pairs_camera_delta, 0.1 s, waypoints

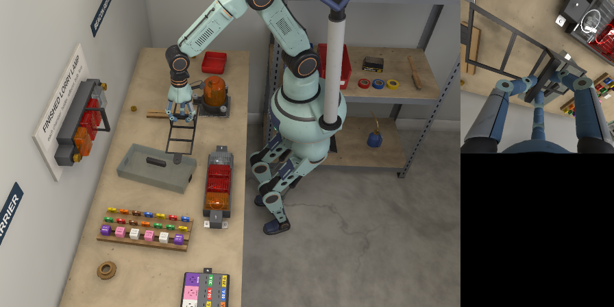R -186 -146 1623, -2 72 70, -7 69 -72, 28, tips 0 -8 146, 23 17 147, -22 18 147. Base. Camera 1323, 0 -65 -76

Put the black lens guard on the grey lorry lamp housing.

position x=+39 y=+52 z=-47 rotation rx=+2.1 ry=+2.0 rz=+1.5 grip=-15 thumb thumb_x=+0 thumb_y=+7 thumb_z=-4 index index_x=+0 index_y=-4 index_z=-1 middle middle_x=+0 middle_y=-5 middle_z=-1 | base forward=+0 left=+0 turn_left=+0.0
